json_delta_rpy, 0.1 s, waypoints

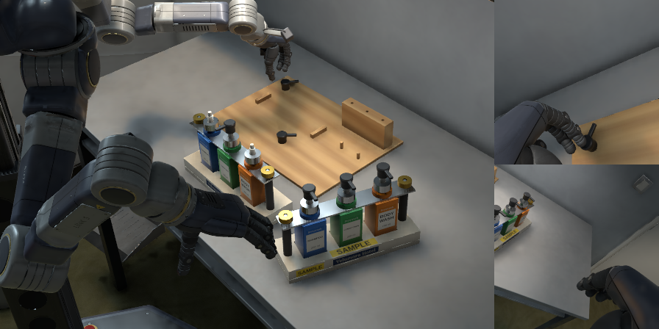R 271 -521 384, 0 0 -100, 98 20 0, 96, tips 15 -12 123, 21 106 124, 4 106 125, -13 107 122, -28 104 102. L 537 368 99, -1 0 -100, -68 -73 1, 35, tips 15 -22 124, 23 -71 125, 6 -71 125, -10 -40 66, -21 -39 60. Base. Camera 212 -1287 1160, 10 77 -63, 98 -19 -7

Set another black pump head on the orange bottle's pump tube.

{"right": {"position": {"x": -0.2, "y": -0.2, "z": -0.1}, "rotation": {"roll": -0.1, "pitch": -0.2, "yaw": -0.8}, "thumb": {"thumb_x": 0.0, "thumb_y": 0.1, "thumb_z": 0.0}}, "left": {"position": {"x": 25.6, "y": 43.7, "z": -25.6}, "rotation": {"roll": 0.0, "pitch": -0.1, "yaw": 18.5}, "thumb": {"thumb_x": -0.1, "thumb_y": -0.3, "thumb_z": -0.2}, "index": {"index_x": 0.0, "index_y": -0.2, "index_z": 0.0}, "middle": {"middle_x": -0.1, "middle_y": 0.7, "middle_z": -0.4}, "ring": {"ring_x": -0.1, "ring_y": 0.1, "ring_z": 0.0}, "little": {"little_x": -0.2, "little_y": -0.4, "little_z": -0.3}}, "base": {"forward": 0.0, "left": -0.6, "turn_left": 0.0}}
